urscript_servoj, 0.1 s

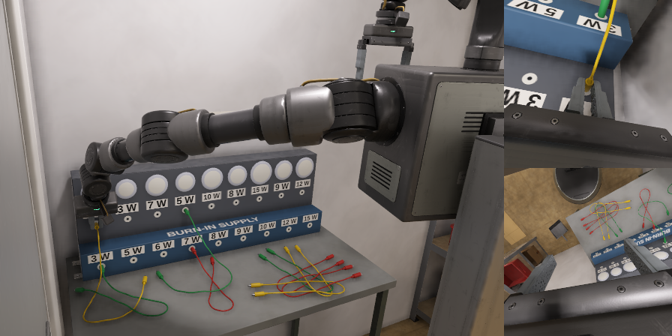R joints 154 -2 -98 103 -56 59 -150, 309 47 635, 0 0 -100, 0 100 0, 110. L joints 62 64 -95 35 -31 20 89, 524 787 159, 48 11 -87, -23 97 0, 12. Torso joints 923. Base. Camera -600 602 712, 92 -23 -32, -23 -97 5
servoj([2.6834, -0.0399, -1.7057, 1.7936, -0.9798, 1.0213, -2.6258]) # right
rq_move(0) # right
servoj([1.0820, 1.1239, -1.6495, 0.6045, -0.5436, 0.3573, 1.5452]) # left
rq_move(228) # left
set_torso([0.923])
set_base([0.000, 0.000, 0.0000])

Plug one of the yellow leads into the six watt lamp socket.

servoj([2.6805, -0.0495, -1.7185, 1.7772, -0.9798, 1.0250, -2.6401]) # right
servoj([1.0810, 1.0680, -1.6625, 0.5048, -0.5219, 0.3985, 1.5425]) # left
rq_move(254) # left
